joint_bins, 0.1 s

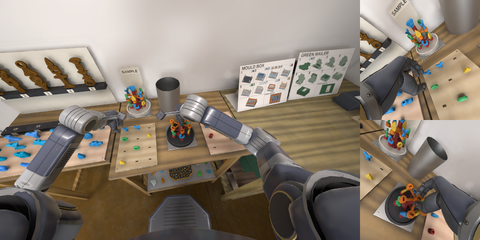R joints 21 56 -70 110 28 -99 55, 464 -24 127, 0 0 -100, 99 16 0, 12, tips 15 33 124, 24 60 125, 6 60 125, -10 43 56, -22 42 51. L joints 73 55 -78 119 38 -87 39, 457 277 112, 0 0 -100, -99 -13 0, 25, tips 15 -27 124, 24 -67 125, 6 -67 125, -10 -40 66, -22 -40 59. Torso joints 640. Base. Head -3 52. Camera 108 -3 594, 62 -3 -79, -5 -100 0

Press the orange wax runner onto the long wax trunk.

129 127 127 127 127 130 128 0 128 128 128 128 128 128 128 128 128 128 128 128 128 128 128 127 128 128 127 128 128 128 67 128 128 128 128 128 128 128 128 128 128 128 128 128 128 128 128 128 128 128 128 128
